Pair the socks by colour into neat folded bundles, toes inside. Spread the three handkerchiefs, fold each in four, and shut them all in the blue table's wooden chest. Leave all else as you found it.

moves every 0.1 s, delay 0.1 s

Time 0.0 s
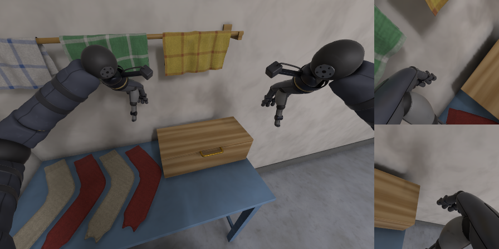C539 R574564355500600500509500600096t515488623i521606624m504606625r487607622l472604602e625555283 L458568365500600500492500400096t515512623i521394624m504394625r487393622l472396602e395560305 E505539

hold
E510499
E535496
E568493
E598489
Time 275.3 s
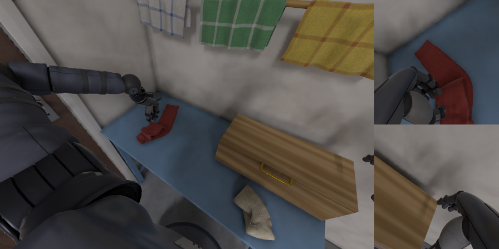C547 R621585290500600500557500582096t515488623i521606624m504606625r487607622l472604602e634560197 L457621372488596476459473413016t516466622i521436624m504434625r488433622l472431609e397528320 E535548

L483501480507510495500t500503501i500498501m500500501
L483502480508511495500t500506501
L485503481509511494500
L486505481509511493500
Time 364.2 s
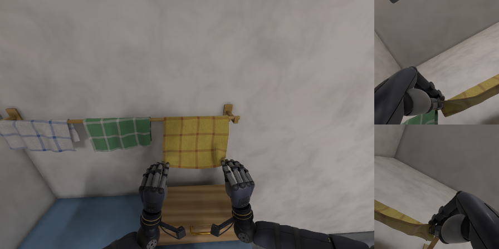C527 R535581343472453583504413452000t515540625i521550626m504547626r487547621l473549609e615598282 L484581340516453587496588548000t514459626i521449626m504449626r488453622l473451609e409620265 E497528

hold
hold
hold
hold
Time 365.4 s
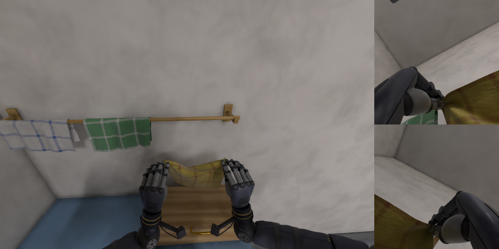C527 R535581343472453583504413452000t515540625i521550626m504547626r487547621l473549609e615598283 L484581340516453587497588548000t514459626i521449626m504449626r488453622l473451609e410620265 E497528

hold
hold
hold
hold
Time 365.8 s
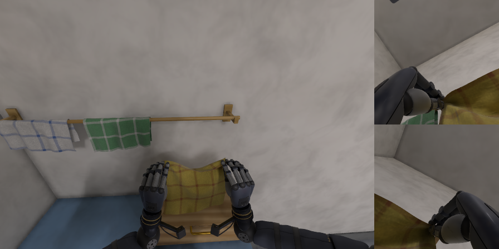C527 R535581343472453583504413452000t515540625i521550626m504547626r487547621l473549609e615598283 L484581340516453587497588548000t514459626i521449626m504449626r488453622l473451609e410620265 E497528

hold
hold
hold
hold
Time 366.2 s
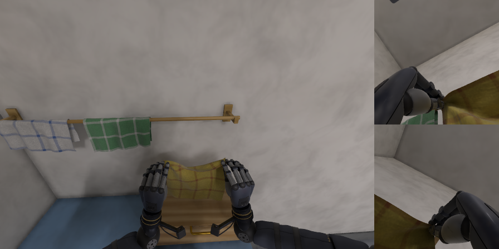C527 R535581343472453583504413452000t515540625i521550626m504547626r487547621l473549609e615598283 L484581340516453587497588548000t514459626i521449626m504449626r488453622l473451609e410620265 E497528

hold
hold
hold
hold
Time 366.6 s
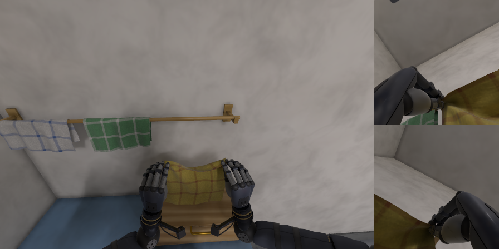C527 R535581343472453583504413452000t515540625i521550626m504547626r487547621l473549609e615598283 L484581340516453587497588548000t514459626i521449626m504449626r488453622l473451609e410620265 E497528

hold
hold
hold
hold
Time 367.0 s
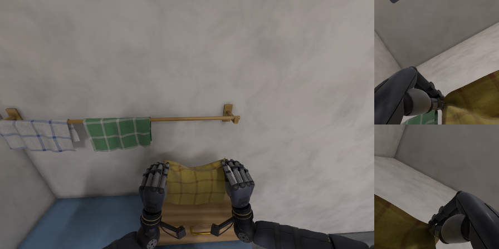C527 R535581343472453583504413452000t515540625i521550626m504547626r487547621l473549609e615598283 L484581340516453587497588548000t514459626i521449626m504449626r488453622l473451609e410620265 E497528

hold
hold
hold
hold
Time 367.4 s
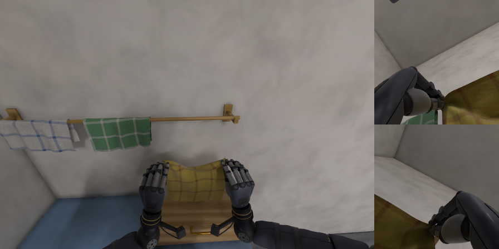C527 R535581343472453583504413452000t515540625i521550626m504547626r487547621l473549609e615598283 L484581340516453587497588548000t514459626i521449626m504449626r488453622l473451609e410620265 E497528

hold
hold
hold
hold
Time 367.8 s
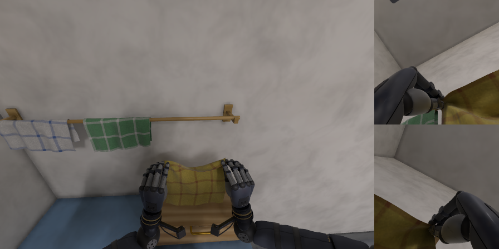C527 R535581343472453583504413452000t515540625i521550626m504547626r487547621l473549609e615598283 L484581340516453587497588548000t514459626i521449626m504449626r488453622l473451609e410620265 E497528

hold
hold
hold
hold
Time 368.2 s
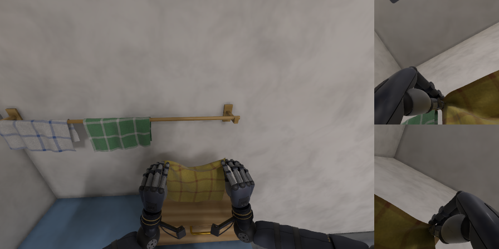C527 R535581343472453583504413452000t515540625i521550626m504547626r487547621l473549609e615598283 L484581340516453587497588548000t514459626i521449626m504449626r488453622l473451609e410620265 E497528

hold
hold
hold
hold
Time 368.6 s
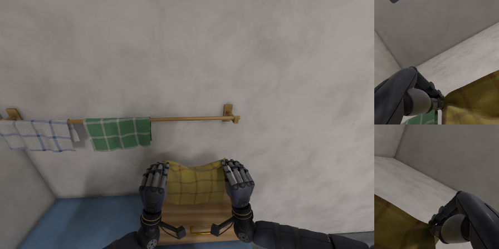C527 R535581343472453583504413452000t515540625i521550626m504547626r487547621l473549609e615598283 L484581340516453587497588548000t514459626i521449626m504449626r488453622l473451609e410620265 E497528

hold
hold
hold
R500500500497500499500 L500500500497500500500
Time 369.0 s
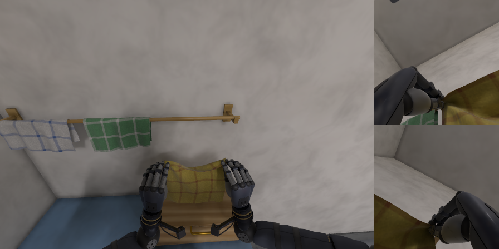C527 R535581343472453583504413452000t515540625i521550626m504547626r487547621l473549609e615598283 L484581340516453587497588548000t514459626i521449626m504449626r488453622l473451609e410620265 E497528

R500500501494500499500 L500500501494500500500
R499500501491501500500 L499500501491500500500
R499500502488501499500 L499500502488500499500
R499500502487501499500 L498500503487500499500
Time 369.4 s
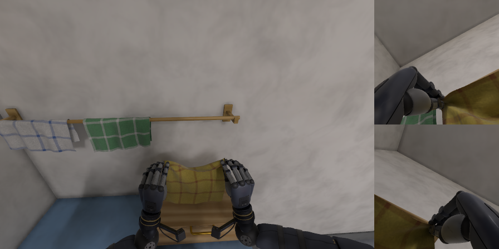C527 R534582344472465589502407464000t515540625i521550626m504547626r487547621l473549609e617596280 L484581341516465592497593536000t514458626i521449626m504449626r488453622l473451609e408621262 E497528

R499500502487501499500 L497500503487500499500
R498500502487500499500 L497501502487500499500
R498500502487501500500 L497501502487499499500
R498500502487501500500e505494498 L497500502487500499500
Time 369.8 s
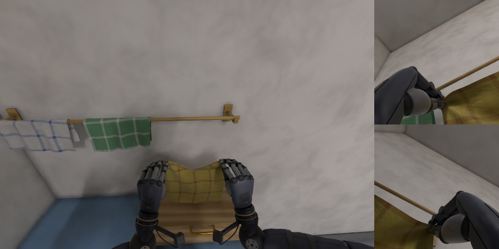C527 R533582346473484595501401483000t515541625i521550626m504547626r487547621l473549609e620595278 L483583342515484598499599516000t514458626i521449626m504449626r488453622l473451609e407622257 E497528

R498500501487501499500 L497500502487500499500e501505488
R498500501488501499500 L497501502487500500500
R498501501488501500500 L497500502488500500500
R498501501487501500500 L496500502488501499500
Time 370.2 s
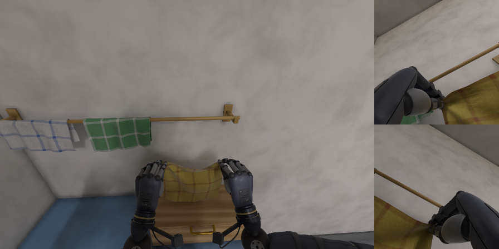C527 R533583346474503596500400503000t515541625i521550626m504547626r487547621l473549609e622593277 L482583343515503599500600497000t514458626i521449626m504449626r488453622l473451609e407624253 E497528

R497501500487501499500 L496500502488501499500
R497500500488501499500 L496501502488500500500
R496500500488501500500 L495501502487500500500
R495501500487501500500 L494501502487501500500
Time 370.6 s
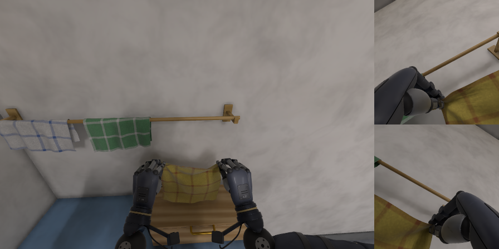C527 R531585346475522594499403522000t515541625i521550626m504547626r487547621l473549609e622592278 L480585344516522596501597477000t514458626i521449626m504449626r488453622l473451609e406624252 E497528

R495501500487501500500e498496507 L494500502487501499500
R494500500487501500500e497495509 L493501502487501499500
R494501500487501500500e495497510 L493501503487501500500
R494501500487501499500 L493502503487501500500
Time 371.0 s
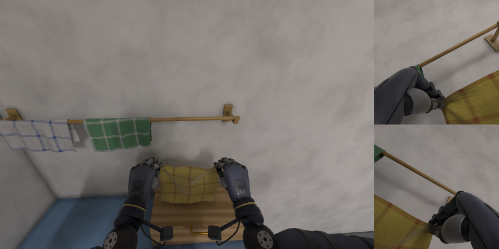C527 R529586346477540588499409541000t515541625i521551626m504547626r487547621l473549609e621590281 L477586345518541590501591459000t514458626i521449626m504449626r488453622l473451609e402620256 E497528

R493501500487501499500 L493501502487501500500
R492502500487501500500 L492501502487501500500
R493502500488501500500 L492502502487502500500
R494501500490501500500 L494502502489501500500
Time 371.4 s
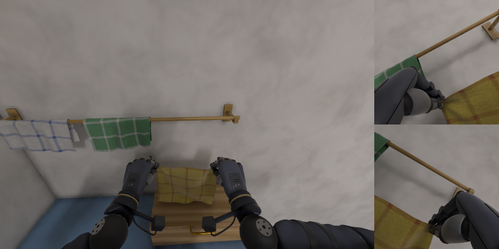C527 R526587346478557579499419558000t515541625i521551626m504547626r487547621l473549609e617590286 L473587346520557579500581441000t514458626i521449626m504449626r488453622l473451609e397614261 E497528

R495500500492501500500 L496500501492501500500
L498500500
R500500500
hold
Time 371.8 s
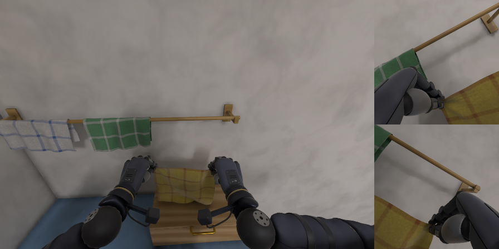C527 R525588346479563575500423564000t515541625i521551626m504548626r487547621l473549609e615590289 L472588346521563575499577436000t514458626i521449626m504449626r488453622l473451609e396611262 E497528

hold
hold
hold
B500500504
B500500514
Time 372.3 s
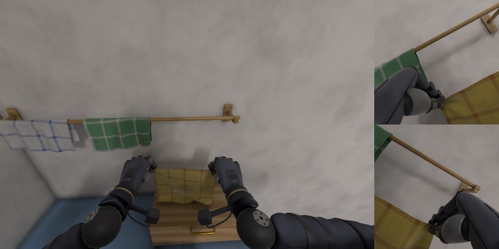C527 R525588346479563575500423564000t515541625i521551626m504548626r487547621l473549609e615590289 L472588346521563575499577436000t514458626i521449626m504449626r488453622l473451609e396611262 E497528

B500500529
R498500500 L498500499 B500500544
B500500556
R497499500 L497500500 B500500564
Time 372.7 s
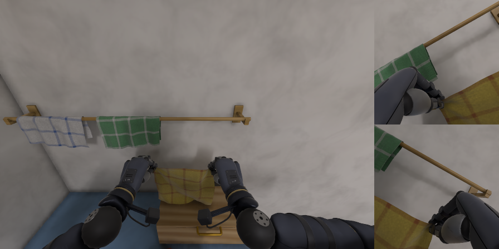C527 R524588346479562575500423564000t515541625i521551626m504548626r487547621l473549609e613590291 L472588346521563575499577436000t514458626i521449626m504449626r488453622l473451609e394611259 E497528

B500500569
B500500570
B500500568
B500500562
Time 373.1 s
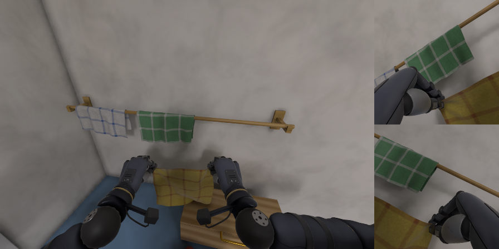C527 R524587346479563575500423564000t515541625i521551626m504548626r487547621l473549609e613590292 L472588346521563575499577436000t514458626i521449626m504450626r488453622l473451609e394611259 E497528

B500500553
B500500541
R502500499 B500500527
L502500500e500498502 B500500512
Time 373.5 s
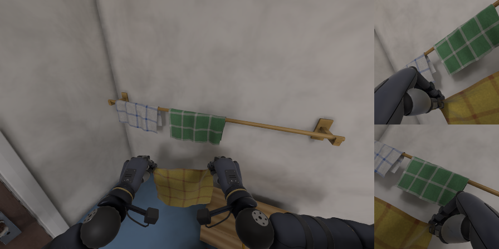C527 R524587346479563575500423564000t514541625i521551626m504548626r487547621l473549609e614590290 L472588346521563575500577436000t514458626i521449626m504450626r488453622l473451609e395611261 E497528

R503500500 L503500500e500498503
hold
R500500500
hold
